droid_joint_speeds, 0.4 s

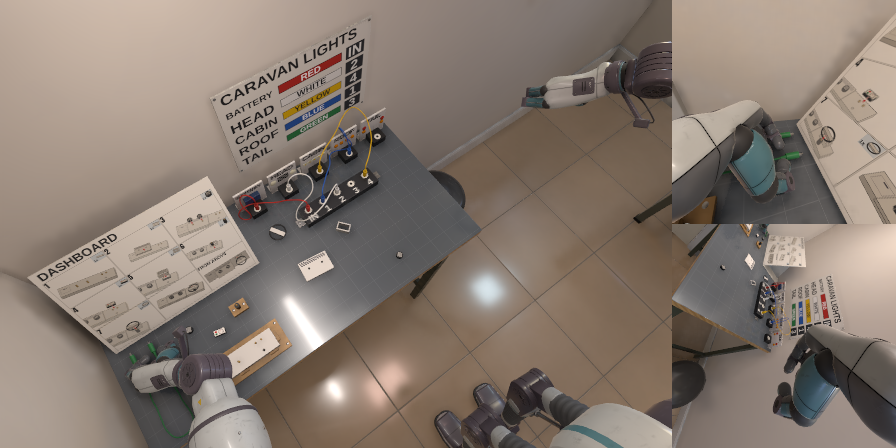R joints 112 78 -90 121 72 -43 -26, 688 -334 1089, 52 -24 -82, 42 91 0, 8, tips 24 38 133, 26 79 135, 9 55 93. L joints 38 67 -30 81 17 -55 133, 711 780 806, 61 4 -79, 5 -100 0, 9, tips 24 -37 133, 26 -79 136, 9 -54 93. Torso joints 482. Base. Camera 366 461 1911, 34 -22 -92, -53 -85 0

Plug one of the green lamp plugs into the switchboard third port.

[0.00, -0.01, 0.00, -0.01, -0.01, -0.01, 0.01, 0.93, 0.000, 0.000, 0.000, 0.000, 0.000, 0.000, 0.000, 0.000, 0.000, 0.04, -0.07, -0.01, -0.10, -0.04, 0.04, -0.04, 0.93, 0.000, 0.000, 0.000, 0.000, 0.000, 0.000, 0.000, 0.000, 0.000, 0.000, 0.000, 0.000, 0.000]
